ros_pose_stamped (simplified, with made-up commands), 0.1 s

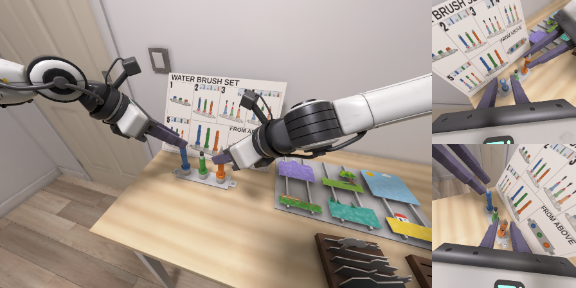R 477 -104 965, 61 34 -71, 50 -87 1, 33. L 526 13 1006, 30 -58 -75, -89 -45 -1, 36. Base. Head -12 38. Camera 155 -18 1270, 77 -16 -62, -21 -98 0
right_pose: {position: {x: 0.4766, y: -0.1036, z: 0.9653}, orientation: {x: -0.893, y: -0.240, z: -0.369, w: 0.093}}
right_gripper: {position: 0.0334}
left_pose: {position: {x: 0.5261, y: 0.0129, z: 1.0057}, orientation: {x: 0.797, y: -0.492, z: 0.300, w: 0.181}}
left_gripper: {position: 0.0357}
base: {forward: 0.0000, left: 0.0000, turn_left: 0.000}
head: {pan: -0.208, tilt: 0.663}

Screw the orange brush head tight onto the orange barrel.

right_pose: {position: {x: 0.4773, y: -0.1038, z: 0.9666}, orientation: {x: -0.872, y: -0.336, z: -0.333, w: 0.126}}
left_pose: {position: {x: 0.5136, y: 0.0133, z: 1.0212}, orientation: {x: 0.811, y: -0.462, z: 0.312, w: 0.177}}
